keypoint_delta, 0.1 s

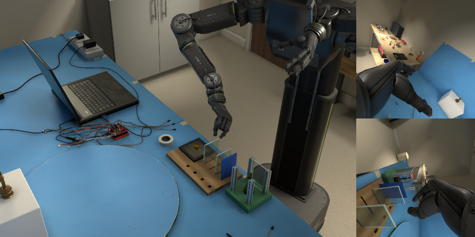R 147 977 1224, -33 78 -53, 65 -22 -72, 8, tips 13 25 105, 13 54 106, 5 37 62, -9 34 55, -18 33 50. L 294 570 1069, -92 36 -14, -19 -12 97, 81, tips 13 10 103, 18 -89 104, 3 -89 105, -11 -90 102, -24 -88 86. Base. Camera 1142, 0 59 80, 100 0 0

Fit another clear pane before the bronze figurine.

R498503490481511550480519537t500500500i500500500m500500500r500500500l500500499 L500500500500500500500500500 B500500500
